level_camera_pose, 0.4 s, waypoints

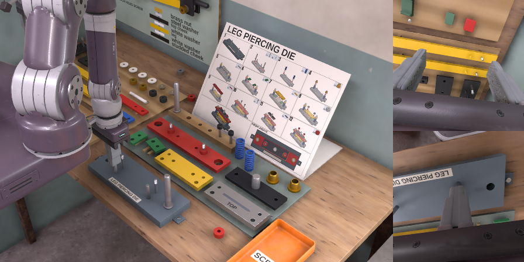R -216 874 1015, 0 100 0, -70 0 71, 0. L -520 771 1507, 0 100 0, -71 0 71, 94. Base. Camera 934, 0 61 79, 100 0 0
R446719504500600500430500571000 L370693627500600500429500571094 B500500500

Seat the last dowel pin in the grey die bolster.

R446718504500600500430500571000
